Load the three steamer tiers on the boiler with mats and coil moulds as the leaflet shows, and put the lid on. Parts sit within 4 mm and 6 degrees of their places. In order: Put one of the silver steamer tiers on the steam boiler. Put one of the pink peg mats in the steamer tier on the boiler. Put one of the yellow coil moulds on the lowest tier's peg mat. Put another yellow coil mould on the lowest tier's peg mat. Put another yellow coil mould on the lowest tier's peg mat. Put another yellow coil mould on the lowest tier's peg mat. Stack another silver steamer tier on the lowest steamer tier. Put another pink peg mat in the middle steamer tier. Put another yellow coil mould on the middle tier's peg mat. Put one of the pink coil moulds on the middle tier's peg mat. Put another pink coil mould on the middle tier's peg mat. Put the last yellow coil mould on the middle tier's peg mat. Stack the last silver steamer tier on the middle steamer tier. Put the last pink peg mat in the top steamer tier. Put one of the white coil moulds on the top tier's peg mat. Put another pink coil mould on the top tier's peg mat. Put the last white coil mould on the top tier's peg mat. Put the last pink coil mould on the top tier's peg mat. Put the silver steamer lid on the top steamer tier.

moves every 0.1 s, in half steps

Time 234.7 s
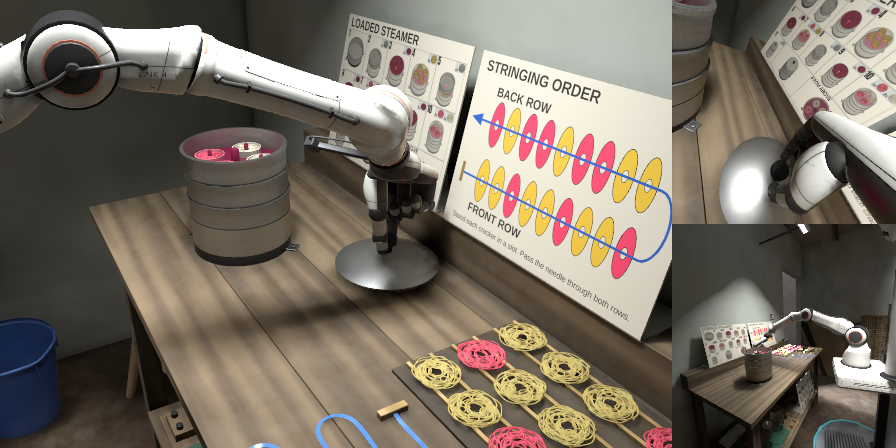C527 R517635511500600500536500593021t521537677i521596679m509561605r486557594l470555584e417540444

Rt500511500i501486500
Rt500510500i500497499
Rt500503499i500493498
Rt501510496i502486495m500500496r500500496l501501497
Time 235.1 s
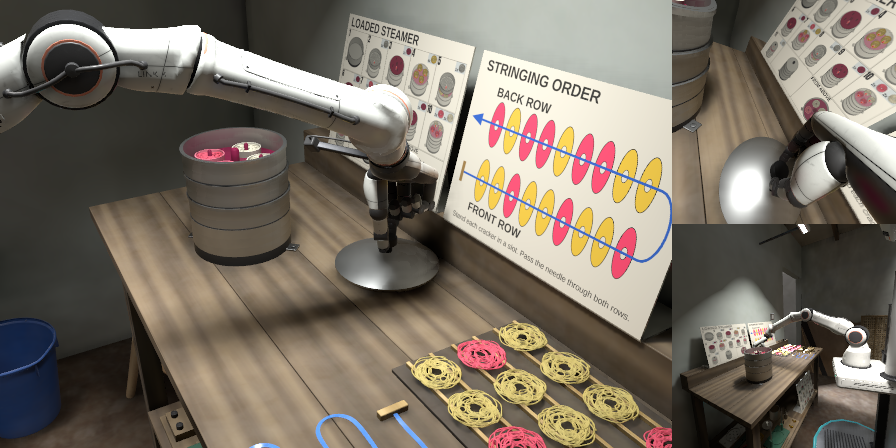C527 R517635511500600500536500593015t521541678i521593679m509562605r486557594l470555584e417540444

Rt501515495i503478494l501501496
Rt502518495m500500495r500500496
Rt502519495i503480494m500500495r500500496l501501496
Rt502520495r500500496
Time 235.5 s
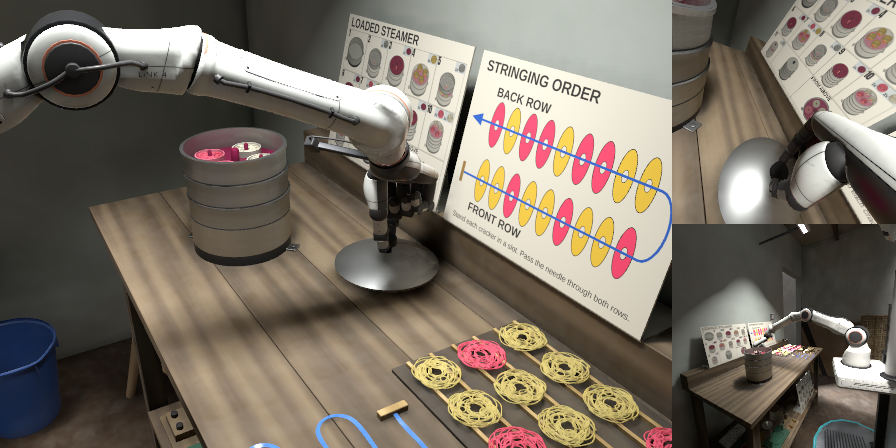C527 R517635511500600500536500593014t521540677i522590678m509562599r486557588l470557579e417540444

Rm500500496r500501496l500501497
Rm500500496r500501496l500501497
R498494498
R498476498m500500496r500501496l500501497
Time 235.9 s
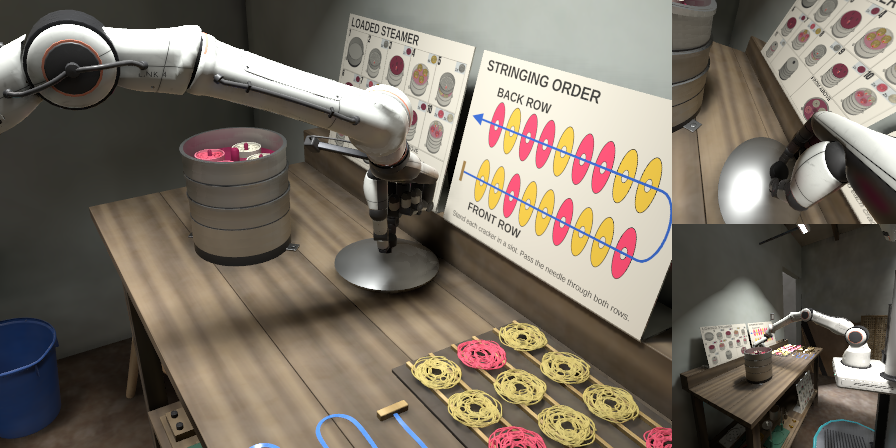C527 R517635511500600500536500593014t521540677i522590678m509562594r486558584l470558575e417540444

R498452500m500500496l500501497
R498424500
R496406499m500501497r499502498
R498394500
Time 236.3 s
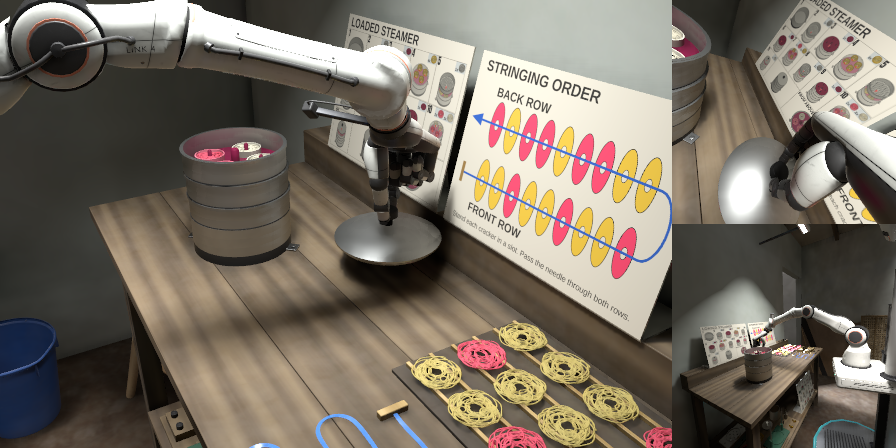C527 R517618511500600500536500593015t521540677i522590678m509563590r486560580l469559573e415534443

R494392501
R483394505
R469398510
R454408517498498500500
